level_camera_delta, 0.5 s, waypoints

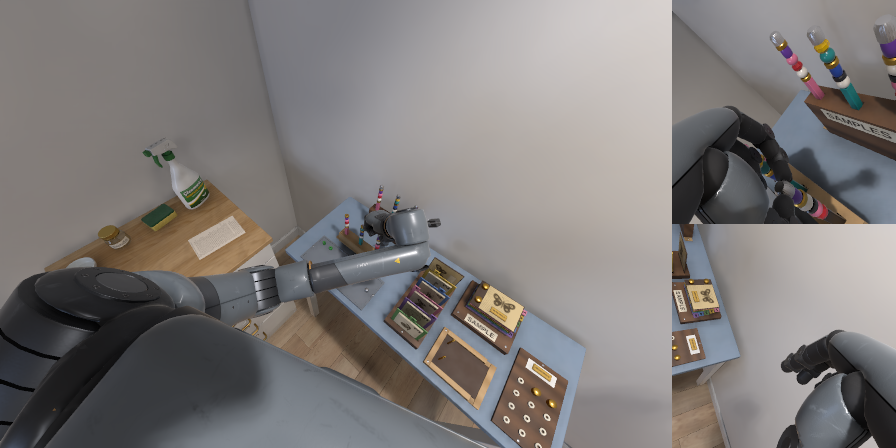R 708 197 -139, 1 96 -28, 13 28 95, 96, tips 17 -13 122, 29 106 123, 6 107 125, -18 107 121. L 131 601 408, -1 100 0, 40 0 -92, 3, tips 17 -32 108, 25 -58 110, 6 -44 74, -13 -40 67. Base. Head 22 53. Camera 1559, 0 80 60, 100 0 0

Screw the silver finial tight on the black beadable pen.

R500500500t500500500i500500500m500500500r500500500 L503500504499603501498t501494497i500507496m500500495r500500495 B500500500 E500500
